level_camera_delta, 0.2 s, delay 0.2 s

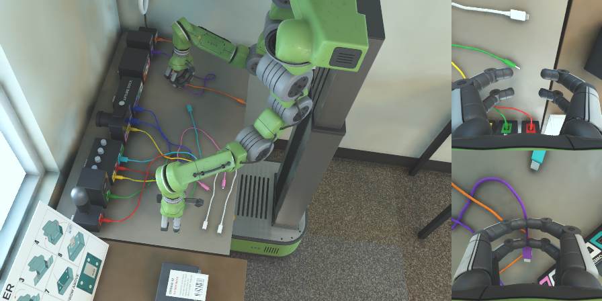R -90 1307 1209, -6 99 -15, -80 -14 -58, 0, tips 18 -7 132, 18 6 132, -18 8 131, -18 -8 131. L -68 1264 592, 0 100 0, -11 0 -99, 40, tips 18 28 131, 18 -28 131, -18 -28 130, -18 28 130. Base. Camera 1337, 6 82 56, 100 -8 0

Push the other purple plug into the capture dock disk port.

R500493499500499500500t500519484i500472475m500474478r500526479 L500500500500500500499i500500500m500499500r500500500 B500500500
